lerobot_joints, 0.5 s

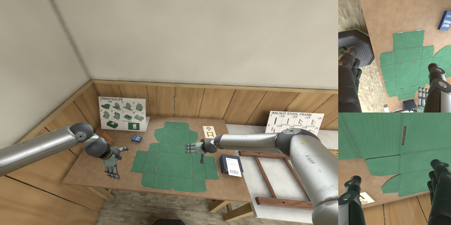R joints 70 35 -122 79 -19 -18 41, 604 -202 844, 42 16 -89, 0 98 18, 126, tips 0 -75 145, 23 74 147, 0 74 147, -23 74 147. L joints 54 64 -72 122 -74 -25 -54, 432 267 1012, 17 -10 -98, 95 -23 19, 126, tips 0 76 145, 23 -74 147, 0 -74 147, -23 -74 147. Torso joints 929. Base. Head 0 43. Camera 139 1 1661, 73 0 -68, 0 -100 0
{"right_j1.pos": 70.0, "right_j2.pos": 34.7, "right_j3.pos": -121.9, "right_j4.pos": 78.8, "right_j5.pos": -18.7, "right_j6.pos": -18.4, "right_j7.pos": 41.5, "right_grip.pos": 100, "right_thumb_x.pos": 0.0, "right_thumb_y.pos": -75.4, "right_thumb_z.pos": 145.1, "right_index_x.pos": 23.0, "right_index_y.pos": 73.7, "right_index_z.pos": 146.7, "right_middle_x.pos": 0.0, "right_middle_y.pos": 73.7, "right_middle_z.pos": 146.7, "right_ring_x.pos": -23.0, "right_ring_y.pos": 73.7, "right_ring_z.pos": 146.7, "left_j1.pos": 53.6, "left_j2.pos": 63.8, "left_j3.pos": -71.5, "left_j4.pos": 121.8, "left_j5.pos": -73.8, "left_j6.pos": -25.4, "left_j7.pos": -53.8, "left_grip.pos": 100, "left_thumb_x.pos": 0.0, "left_thumb_y.pos": 75.7, "left_thumb_z.pos": 144.9, "left_index_x.pos": 23.0, "left_index_y.pos": -74.1, "left_index_z.pos": 146.5, "left_middle_x.pos": 0.0, "left_middle_y.pos": -74.1, "left_middle_z.pos": 146.5, "left_ring_x.pos": -23.0, "left_ring_y.pos": -74.1, "left_ring_z.pos": 146.5, "t1.pos": 928.8, "forward.pos": 0.0, "left.pos": 0.0, "turn_left.pos": 0.0, "pan.pos": 0.1, "tilt.pos": 42.9}

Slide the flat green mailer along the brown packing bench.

{"right_j1.pos": 68.1, "right_j2.pos": 33.3, "right_j3.pos": -121.9, "right_j4.pos": 75.7, "right_j5.pos": -17.2, "right_j6.pos": -17.6, "right_j7.pos": 40.7, "right_grip.pos": 100, "right_thumb_x.pos": 0.0, "right_thumb_y.pos": -75.3, "right_thumb_z.pos": 145.1, "right_index_x.pos": 23.0, "right_index_y.pos": 73.6, "right_index_z.pos": 146.8, "right_middle_x.pos": 0.0, "right_middle_y.pos": 73.6, "right_middle_z.pos": 146.8, "right_ring_x.pos": -23.0, "right_ring_y.pos": 73.6, "right_ring_z.pos": 146.8, "left_j1.pos": 51.1, "left_j2.pos": 56.0, "left_j3.pos": -70.7, "left_j4.pos": 113.4, "left_j5.pos": -69.1, "left_j6.pos": -29.8, "left_j7.pos": -37.3, "left_grip.pos": 100, "left_thumb_x.pos": 0.0, "left_thumb_y.pos": 75.7, "left_thumb_z.pos": 144.9, "left_index_x.pos": 23.0, "left_index_y.pos": -74.1, "left_index_z.pos": 146.5, "left_middle_x.pos": 0.0, "left_middle_y.pos": -74.1, "left_middle_z.pos": 146.5, "left_ring_x.pos": -23.0, "left_ring_y.pos": -74.1, "left_ring_z.pos": 146.5, "t1.pos": 928.7, "forward.pos": 0.1, "left.pos": 0.1, "turn_left.pos": 0.0, "pan.pos": 0.1, "tilt.pos": 42.9}
